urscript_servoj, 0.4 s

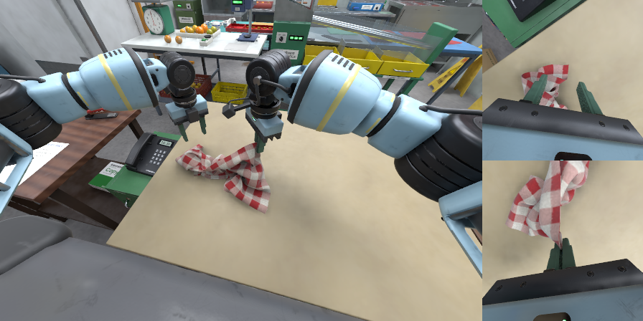R joints 121 2 -84 70 -92 96 -57, 550 39 103, 0 0 -100, 82 58 0, 2. L joints 123 41 -92 82 91 -90 -92, 597 272 73, 0 1 -100, 73 -68 -1, 58. Torso joints 347. Base. Camera 209 17 443, 63 14 -77, 22 -98 0
servoj([2.1152, 0.0333, -1.4628, 1.2219, -1.6041, 1.6712, -1.0006]) # right
rq_move(249) # right
servoj([2.1436, 0.7180, -1.6069, 1.4333, 1.5822, -1.5625, -1.6019]) # left
rq_move(121) # left
set_torso([0.347])
set_base([0.000, 0.000, 0.0000])

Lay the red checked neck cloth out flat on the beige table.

servoj([2.1173, 0.0332, -1.4615, 1.2217, -1.6033, 1.6728, -0.9995]) # right
rq_move(251) # right
servoj([2.1497, 0.7034, -1.6261, 1.4122, 1.5944, -1.5513, -1.8870]) # left
set_torso([0.346])
